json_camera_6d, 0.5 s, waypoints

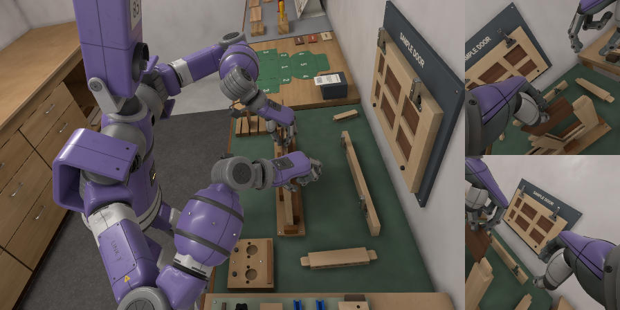R 171 63 757, 49 50 71, 78 -62 -10, 38, tips 15 20 124, 24 73 126, 6 73 125, -10 40 66. L 147 -39 907, 19 72 67, -97 2 25, 1, tips 15 -38 124, 24 -54 125, 5 -53 125, -10 -43 55. Base. Camera 908, -19 -72 -67
{"right": {"position": [0.171, 0.063, 0.757], "rotation": [-0.392, -0.604, 0.694, 0.779, -0.619, -0.099], "gripper": 0.038, "thumb": [0.015, 0.020, 0.124], "index": [0.024, 0.073, 0.126], "middle": [0.006, 0.073, 0.125], "ring": [-0.010, 0.040, 0.066]}, "left": {"position": [0.147, -0.039, 0.907], "rotation": [-0.165, 0.694, -0.701, -0.967, 0.025, 0.253], "gripper": 0.001, "thumb": [0.015, -0.038, 0.124], "index": [0.024, -0.054, 0.125], "middle": [0.005, -0.053, 0.125], "ring": [-0.010, -0.043, 0.055]}, "base": [0.000, 0.000, 0.000]}

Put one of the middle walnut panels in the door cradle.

{"right": {"position": [0.171, 0.063, 0.757], "rotation": [-0.392, -0.604, 0.694, 0.779, -0.619, -0.099], "gripper": 0.037, "thumb": [0.015, 0.021, 0.124], "index": [0.024, 0.073, 0.126], "middle": [0.006, 0.073, 0.125], "ring": [-0.010, 0.040, 0.066]}, "left": {"position": [0.166, 0.036, 0.975], "rotation": [-0.164, 0.699, -0.696, -0.966, 0.029, 0.256], "gripper": 0.000, "thumb": [0.016, -0.054, 0.118], "index": [0.022, -0.047, 0.123], "middle": [0.005, -0.042, 0.119], "ring": [-0.010, -0.043, 0.056]}, "base": [0.000, 0.000, 0.000]}
